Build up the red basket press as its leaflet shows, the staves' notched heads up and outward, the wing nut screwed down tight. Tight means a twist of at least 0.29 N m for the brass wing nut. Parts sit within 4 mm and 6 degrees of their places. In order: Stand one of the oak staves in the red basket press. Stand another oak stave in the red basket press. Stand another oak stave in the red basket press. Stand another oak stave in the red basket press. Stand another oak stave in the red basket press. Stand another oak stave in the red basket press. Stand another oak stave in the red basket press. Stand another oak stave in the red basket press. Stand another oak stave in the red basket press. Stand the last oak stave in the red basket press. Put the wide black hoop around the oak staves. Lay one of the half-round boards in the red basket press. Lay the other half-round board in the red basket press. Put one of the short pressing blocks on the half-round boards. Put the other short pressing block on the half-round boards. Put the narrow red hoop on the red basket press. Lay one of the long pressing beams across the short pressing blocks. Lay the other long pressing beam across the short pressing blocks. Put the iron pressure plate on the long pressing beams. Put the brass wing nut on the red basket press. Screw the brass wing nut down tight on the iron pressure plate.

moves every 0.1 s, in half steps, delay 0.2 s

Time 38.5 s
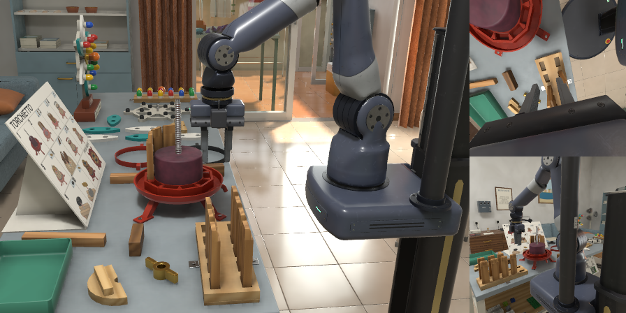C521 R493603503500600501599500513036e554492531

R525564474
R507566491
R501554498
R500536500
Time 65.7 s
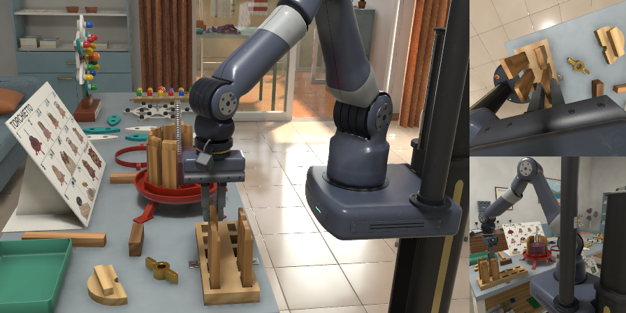C521 R488611468500600500401500486015e542500513

R490436607500486500500
R488438613501482498500
R488440613503480500500
R489442611503480500500
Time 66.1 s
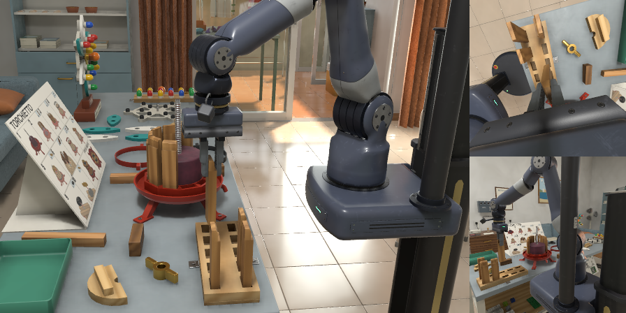C521 R486595488500600499403500477015e551494527

R488442613500480500500
R488444615500478500500
R488454618503478500500
R486472621503478500500
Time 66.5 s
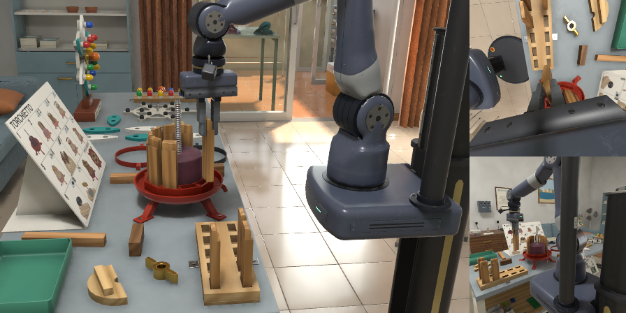C521 R484583512500600499408500462015e560491537

R485486626503478500500
R485494628503478500500
R486500624502480501500
R484506623500482500500
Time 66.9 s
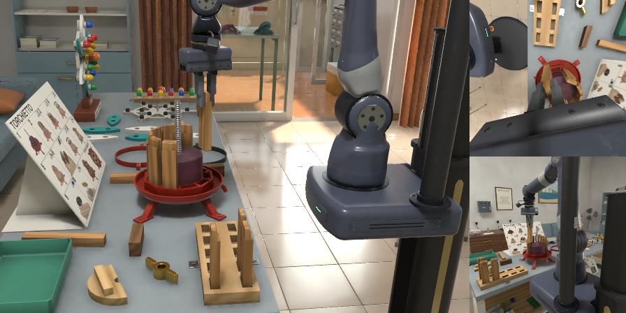C521 R481577539501600499415500447015e561490541

R487522607501484498500
R490548577503486500500
R493572548502488501500
R497588520502492501500
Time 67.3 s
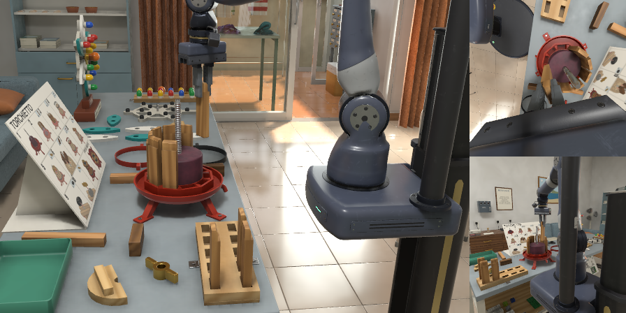C521 R479580563501600499423500436015e555492546

R499584507500494500500
R500564500500496500500
R500536500
R500514500
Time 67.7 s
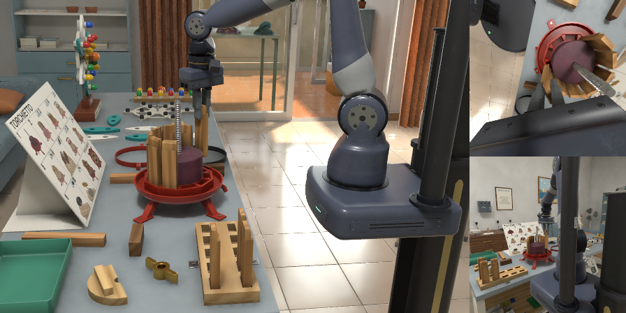C521 R478598567501600500427500432015e547494549

hold
hold
hold
R500504497
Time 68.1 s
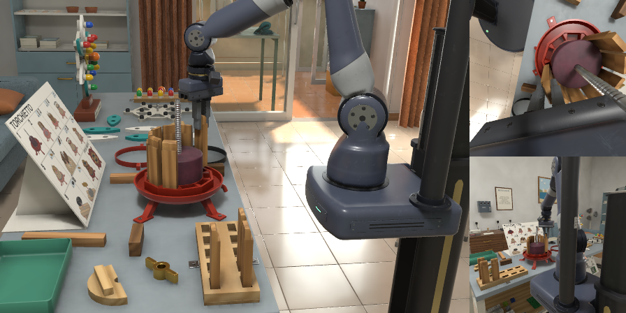C521 R478601567501600500427500432015e546494549

R497510495
R498516496
R500518500
R500520500
R500520500
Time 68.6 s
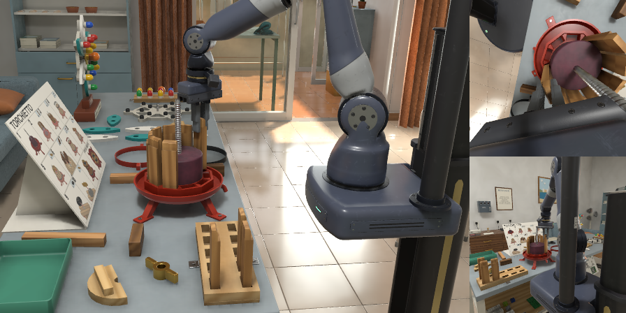C521 R478604566501600500427500432015e544495549

R500518500
R502516501
hold
hold
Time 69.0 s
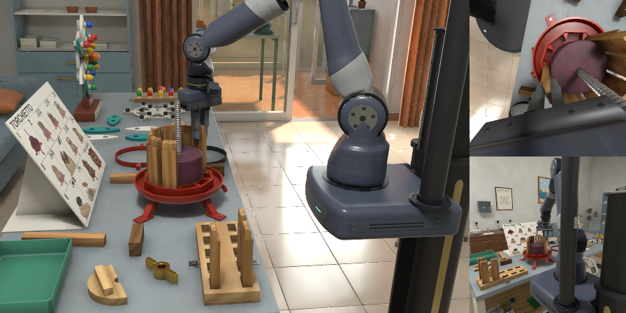C521 R478608566501600500427500432015e541496550

hold
R501500498500500500521
hold
hold
hold
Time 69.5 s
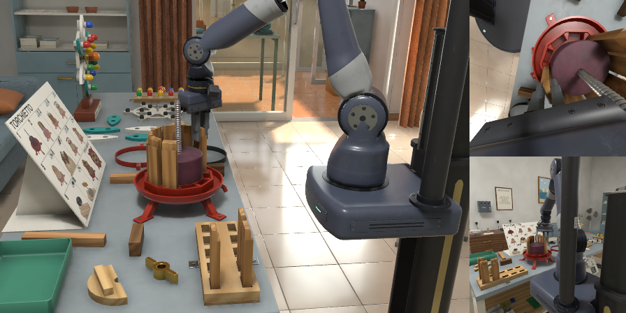C521 R478609566501600500427500432015e541496550

hold
hold
hold
hold
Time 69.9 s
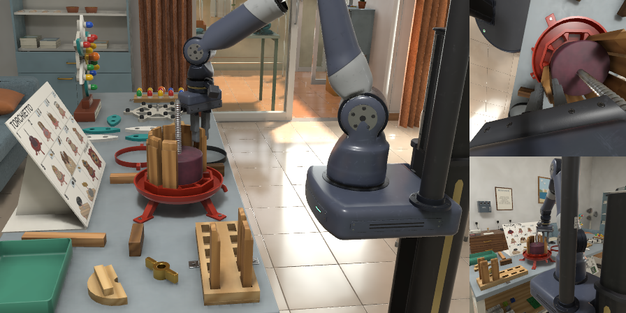C521 R478609566501600500427500432030e541496550

R502486501
R502464501
R502446497
R503438492
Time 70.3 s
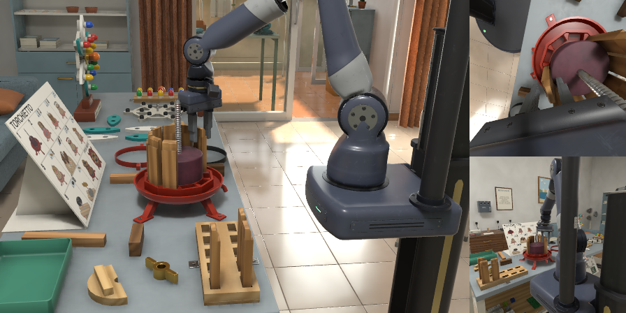C521 R478607566501600500427500432036e543495549

R508444473500504500500
R517464442500508500500
R525482413500512500500
R529496396500516500500
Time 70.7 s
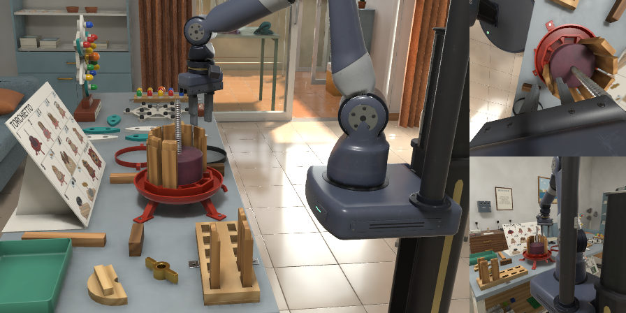C521 R479595562500600500426500433036e551492546

R531506387500520500500
R535512382498522499500
R535514382497524500500
R533514381499526502500
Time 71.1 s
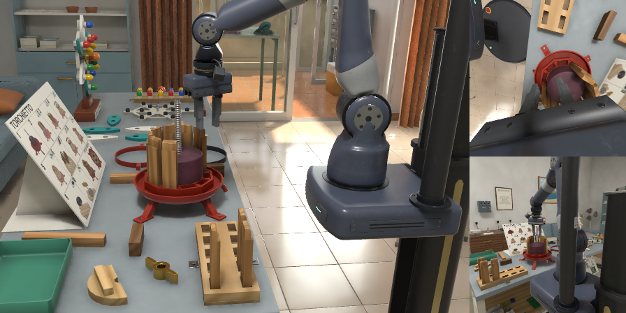C521 R485595538500600501417501443036e557491540

R533514381499526502500
R533514384497526500500
R532516385497526500500
R531516384498526499500
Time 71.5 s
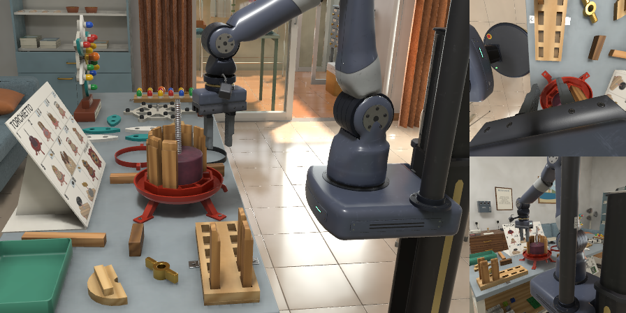C521 R492598512500600501408500460036e558491534

R531518384498524499500
R532522385497520500500
R530528394497516500500
R524538412497514500500
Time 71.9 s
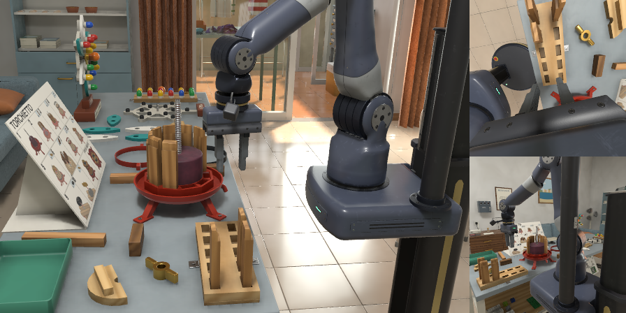C521 R499602486500600501402500478036e554493524

R516550438497510500500
R508562471
R502562491
R500554500
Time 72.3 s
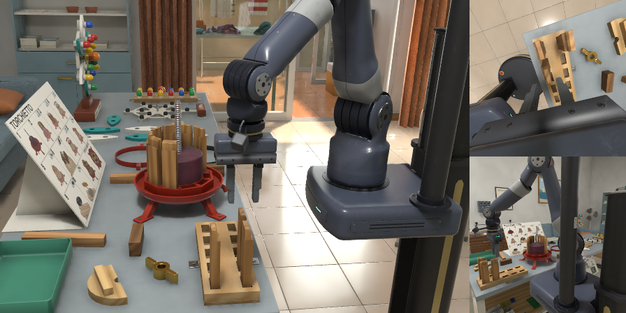C521 R503611469500600500401500487036e549498514

R500536503500500500500
R500514503
hold
hold
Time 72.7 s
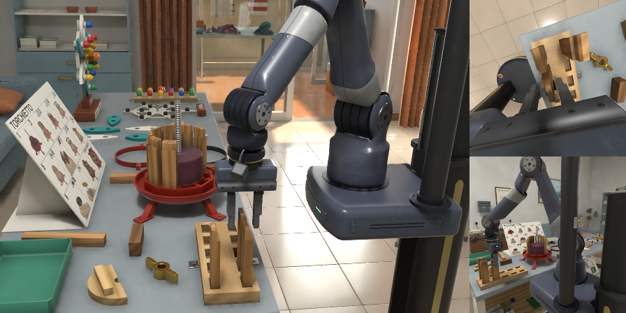C521 R503621469500600500401500487036e545500509

hold
hold
R499498504
hold
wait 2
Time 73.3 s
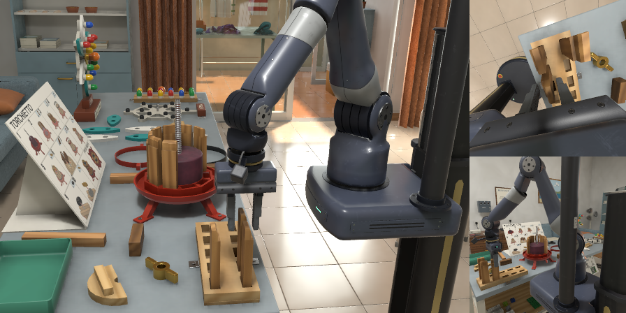C521 R503621469500600500401500487036e545500510

R500500503500500500464
hold
hold
hold
hold
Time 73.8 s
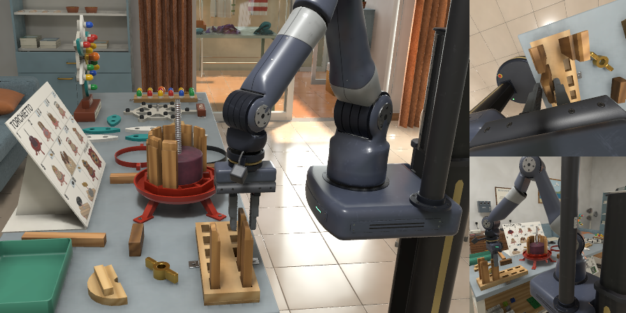C521 R503621469500600500401500487018e545500510

hold
R502486501
R502464501
R501446511
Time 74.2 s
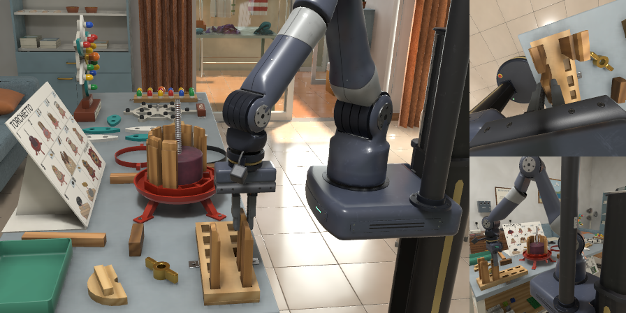C521 R503621469500600500401500487015e545500510

R501436531
R504442559
R508454590
R504466611
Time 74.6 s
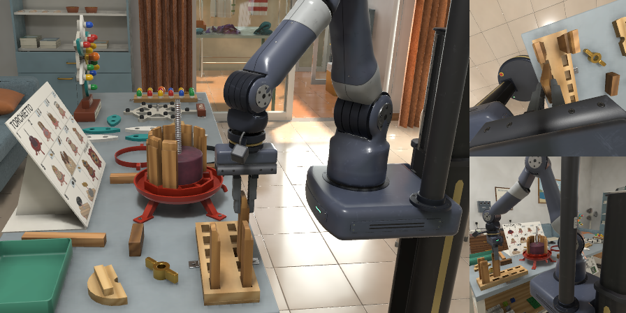C521 R503609473500600500401500487015e552495519

R499476617
R488480618
R477480619
R470480619
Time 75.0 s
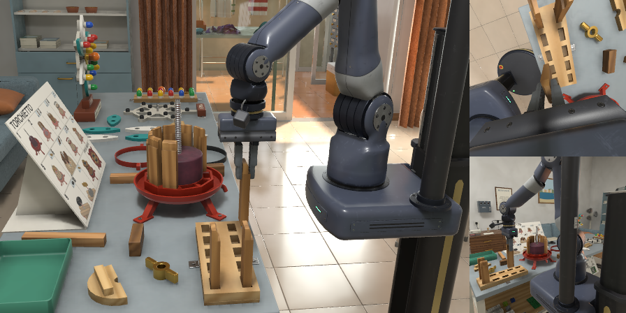C521 R504603497500600499401500487015e562490533

R465480615501500498500
R458480612
R452480612503500500500
R452482612
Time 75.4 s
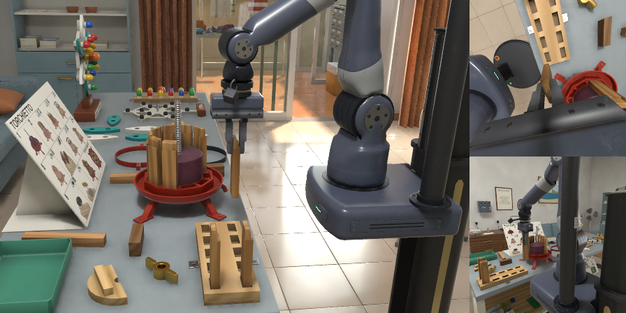C521 R498598522501600499401501487015e564490539

R453488611
R456498601
R462510587
R474524559
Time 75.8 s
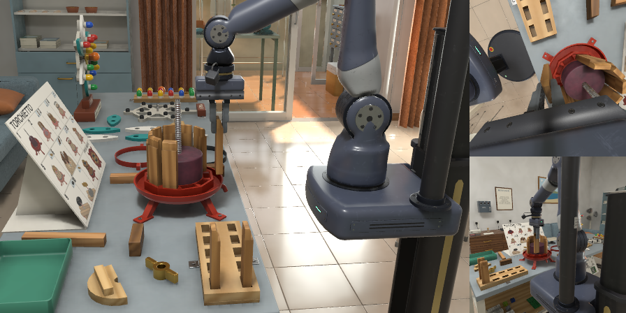C521 R488595546501600499401501487015e558491543

R485534532
R494528511
R499512502
hold
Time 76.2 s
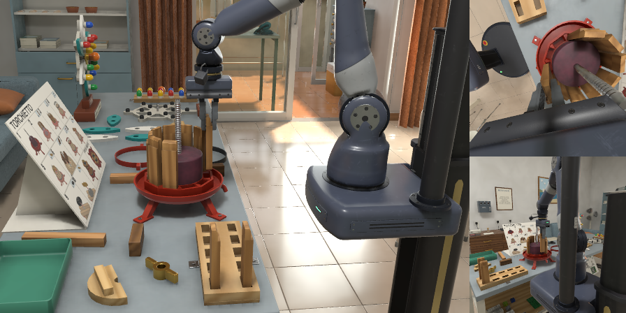C521 R483600557501600500401501487015e551493545

hold
hold
hold
R500500500
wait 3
R497504500
R494510501
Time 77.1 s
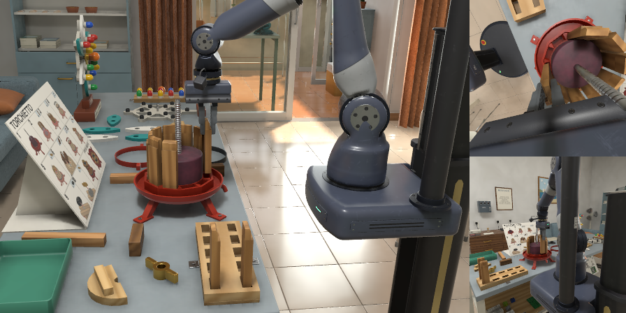C521 R483601557501600500401501487015e550493545

R497516500
R500520500
R500520500
R502518501
